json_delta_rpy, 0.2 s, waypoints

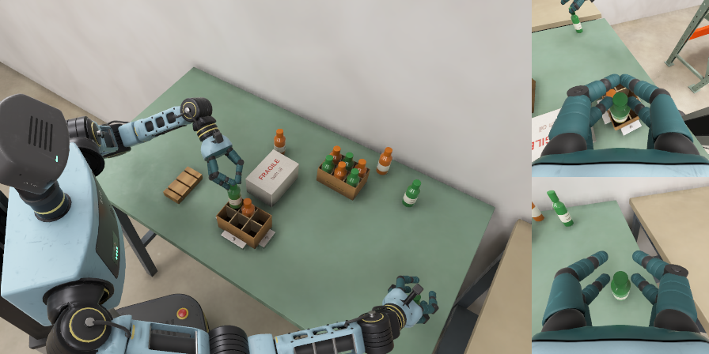R 783 -260 123, 78 37 -50, 43 -90 0, 31, tips 19 -24 131, 19 24 131, -19 24 131, -19 -24 131. L 420 146 183, 23 -84 -50, -96 -27 0, 0, tips 19 6 130, 19 -7 130, -19 -18 131, -19 17 131. Base. Camera 342 -533 1141, 14 57 -81, 96 -27 -2

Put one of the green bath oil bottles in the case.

{"right": {"position": {"x": -0.3, "y": -0.3, "z": -3.1}, "rotation": {"roll": -0.1, "pitch": 0.0, "yaw": 0.0}, "index": {"index_x": 0.0, "index_y": -0.1, "index_z": 0.0}, "middle": {"middle_x": 0.0, "middle_y": 0.1, "middle_z": 0.0}, "ring": {"ring_x": 0.0, "ring_y": 0.0, "ring_z": -0.1}}, "left": {"position": {"x": -0.2, "y": 0.4, "z": -5.6}, "rotation": {"roll": 0.1, "pitch": 0.0, "yaw": 0.0}, "thumb": {"thumb_x": 0.0, "thumb_y": -1.2, "thumb_z": -0.5}, "index": {"index_x": 0.0, "index_y": 3.0, "index_z": -1.8}, "middle": {"middle_x": 0.0, "middle_y": 6.4, "middle_z": -1.9}, "ring": {"ring_x": 0.0, "ring_y": -6.2, "ring_z": -1.8}}, "base": {"forward": -0.2, "left": 0.1, "turn_left": 0.0}}
